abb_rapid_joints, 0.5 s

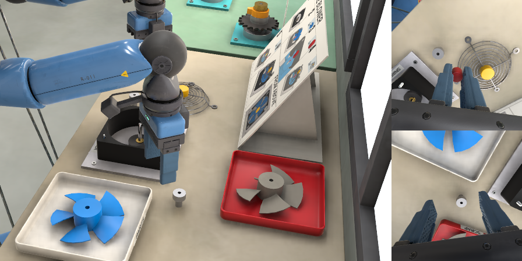R joints 1 -3 111 0 -109 -25, 414 -222 121, 0 0 -100, -41 91 0, 67. L joints -8 -9 118 0 -108 -52, 369 173 119, 0 0 -100, 87 50 0, 17. Torso joints 798. Base. Camera 435 -988 746, 4 81 -58, 100 -1 6
T_ROB_R: MoveAbsJ [1.2,-2.6,111.2,0.1,-108.5,-25.3], vmax, fine, tool0;
T_ROB_R: g_MoveTo 66.8;
T_ROB_L: MoveAbsJ [-8.5,-9.2,117.5,0.0,-108.3,-51.5], vmax, fine, tool0;
T_ROB_L: g_MoveTo 16.7;
Set_torso [798.1];
Set_base [0.0,0.0,0.0];

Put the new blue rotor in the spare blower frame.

T_ROB_R: MoveAbsJ [10.5,-22.0,124.2,-0.3,-102.3,-29.5], vmax, fine, tool0;
T_ROB_L: MoveAbsJ [-8.5,-9.1,117.4,0.0,-108.3,-51.6], vmax, fine, tool0;
T_ROB_L: g_MoveTo 0.1;
Set_base [0.0,0.1,0.0];
